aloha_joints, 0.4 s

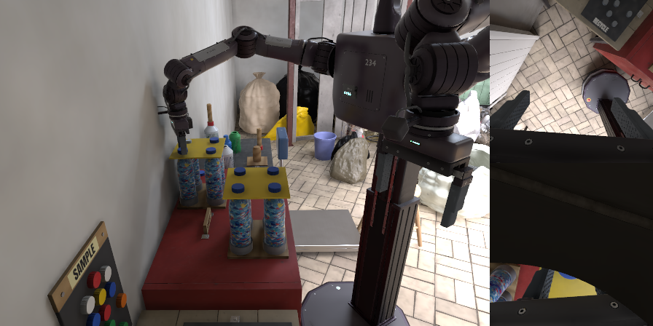R joints 108 40 -129 62 -72 25 119, 592 -390 1142, 0 0 -100, -14 -99 0, 47. L joints -17 135 11 97 -72 41 116, 456 427 1309, 0 0 -100, 0 -100 0, 110. Torso joints 929. Base. Camera 903 698 1602, -42 -80 -43, -88 48 -4
[-0.297, 2.361, 0.198, 1.692, -1.250, 0.715, 2.018, 1.00, 1.886, 0.700, -2.253, 1.078, -1.255, 0.432, 2.079, 0.43, 0.929, 0.000, 0.000, 0.000]

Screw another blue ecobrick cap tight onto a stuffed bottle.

[-0.298, 2.361, 0.198, 1.692, -1.250, 0.715, 2.018, 1.00, 1.906, 0.690, -2.298, 1.086, -1.227, 0.460, 1.791, 0.20, 0.929, 0.000, 0.000, 0.000]
